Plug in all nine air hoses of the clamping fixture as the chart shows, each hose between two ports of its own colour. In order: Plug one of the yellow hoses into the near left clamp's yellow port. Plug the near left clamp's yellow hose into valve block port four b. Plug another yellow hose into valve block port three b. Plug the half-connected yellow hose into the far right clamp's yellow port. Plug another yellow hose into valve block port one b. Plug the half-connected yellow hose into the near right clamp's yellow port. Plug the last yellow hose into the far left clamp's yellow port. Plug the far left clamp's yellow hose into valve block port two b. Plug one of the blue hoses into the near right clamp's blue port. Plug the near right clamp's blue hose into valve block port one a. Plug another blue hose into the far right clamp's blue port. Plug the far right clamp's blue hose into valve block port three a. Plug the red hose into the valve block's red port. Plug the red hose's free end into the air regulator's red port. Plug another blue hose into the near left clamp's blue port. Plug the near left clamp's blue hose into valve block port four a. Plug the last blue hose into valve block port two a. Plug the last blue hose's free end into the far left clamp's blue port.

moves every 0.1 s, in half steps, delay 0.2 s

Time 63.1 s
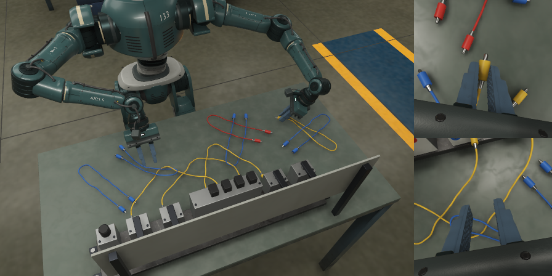C552 R455733401519586453407500463028e375657422 L578748468450586499499500600013e574683534

L491490438499424498500e503488520
L493494437497424499500e502488523
L495498438497424499500
L496500440497424499500
L498504439500424500500
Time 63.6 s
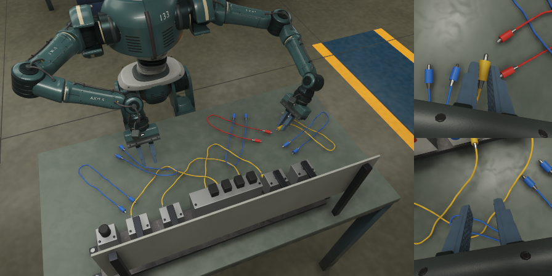C552 R455733401519586453407500463028e375657422 L575745452461587468437500577013e575681539

L498508439500424500500
L500510439500424500500
L500514441497424499500
L502516440497424499500
L505520437498424501500
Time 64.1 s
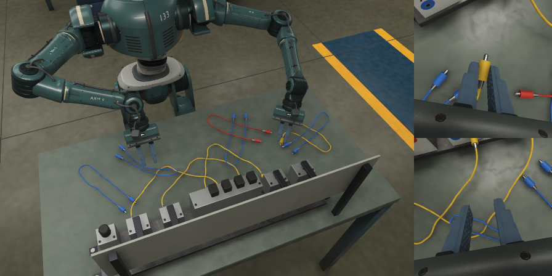C552 R455733401519586453407500463028e375657422 L575748436490587451402500520013e574682535

L508524438500426500500e487522433
L511528445500442500500e484522431
L512526456499462498500e484518442
L509518476500480500500
L504508492
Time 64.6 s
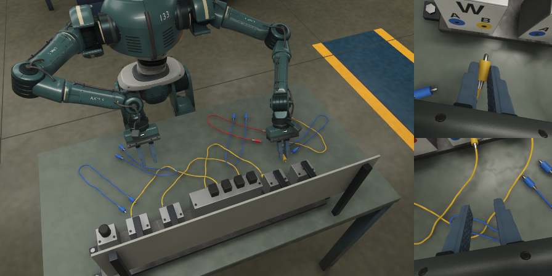C552 R455733401519586453407500463028e375657422 L576754422515587453405500469013e572687522

hold
hold
hold
hold
L509500488
L517502477
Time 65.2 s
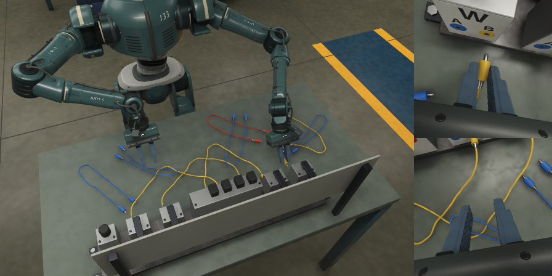C552 R455733401519586453407500463028e375657422 L577755420518587454407500464013e570689518

L516500473
L510500480
L507498485
L505500485
L507500483
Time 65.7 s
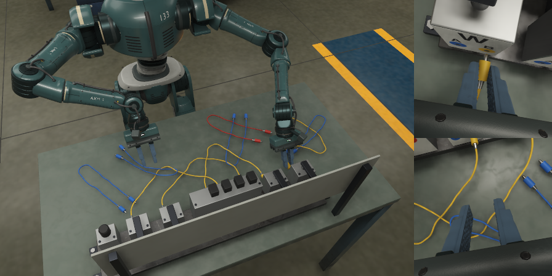C552 R455733401519586453407500463028e375657422 L580756415518587454407500464013e568690513

L508498480
L510498475
L512500473
L510500475
L508498480
